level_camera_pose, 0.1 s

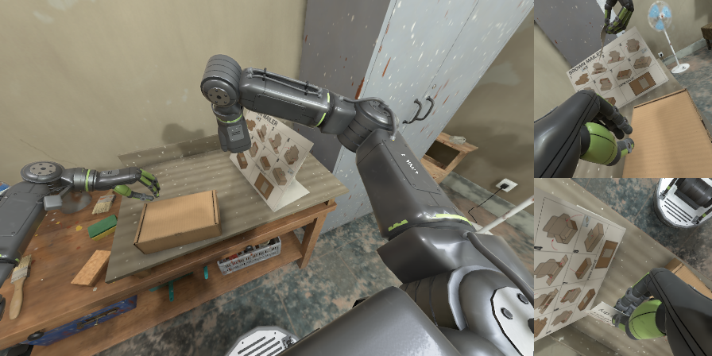R -85 274 476, -23 47 85, 24 88 -42, 0, tips 15 40 125, 22 51 126, 4 53 124, -12 46 122, -28 49 110. L -362 424 372, 41 91 11, -75 40 -52, 5, tips 14 -37 124, 21 -56 126, 4 -56 125, -12 -57 121, -28 -59 109. Base. Head -24 43. Camera 660, 0 68 73, 100 0 0
R479569369477547585524588458000t500500500i500500500m500500500r500500500l500500500 L410606343541591511425540448005t500500500i500500500m500500500r500500500l500500500 B500500500 E500500

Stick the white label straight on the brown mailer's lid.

R478568368477547585524588459000t502509497i499494498m500498499 L409606343541591511425540448004
